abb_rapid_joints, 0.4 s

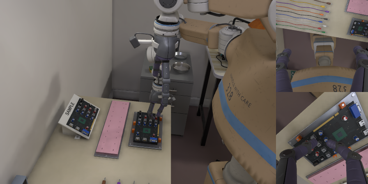R joints 81 62 -103 127 -74 -17 113, 264 -352 88, 1 0 -100, 78 63 1, 18, tips 0 -17 145, 0 17 146. L joints 158 -15 -134 75 -29 78 -71, 346 9 470, 0 0 -100, 0 -100 0, 126, tips 0 75 146, 0 -74 147. Torso joints 571. Base. Camera 493 626 848, -12 -83 -54, -99 11 6
T_ROB_R: MoveAbsJ [80.6,62.2,-103.2,126.5,-74.4,-17.1,113.5], vmax, fine, tool0;
T_ROB_R: g_MoveTo 17.7;
T_ROB_R: Set_thumb [0.0,-17.5,145.4];
T_ROB_R: Set_index [0.0,16.8,146.0];
T_ROB_L: MoveAbsJ [158.1,-15.5,-133.8,74.5,-29.2,77.6,-70.7], vmax, fine, tool0;
T_ROB_L: g_MoveTo 126.1;
T_ROB_L: Set_thumb [0.0,74.6,146.0];
T_ROB_L: Set_index [0.0,-74.1,146.5];
Set_torso [570.8];
Set_base [0.0,0.0,0.0];

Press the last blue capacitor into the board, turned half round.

T_ROB_R: MoveAbsJ [100.2,59.8,-113.6,128.4,-75.1,-5.6,93.1], vmax, fine, tool0;
T_ROB_R: g_MoveTo 65.0;
T_ROB_R: Set_thumb [0.0,-41.0,145.9];
T_ROB_R: Set_index [0.0,40.4,146.5];
T_ROB_L: MoveAbsJ [158.2,-15.5,-133.8,74.4,-29.2,77.8,-70.8], vmax, fine, tool0;
